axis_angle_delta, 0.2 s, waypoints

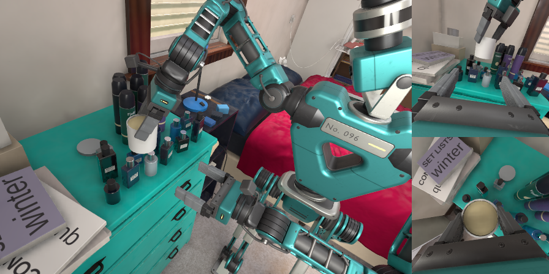R 380 -444 1034, 32 -30 -90, -69 -72 -1, 73. L 373 -275 955, 9 -100 0, -100 -9 0, 94. Camera 705 -89 1385, -70 -37 -61, -57 81 17

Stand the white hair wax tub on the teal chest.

right position: -0.1 -5.5 0.3; rotation: -0.08 -0.03 -1.00 6.0; gripper: 6.0
left position: -0.2 2.1 0.0; rotation: -0.31 -0.22 -0.92 0.2
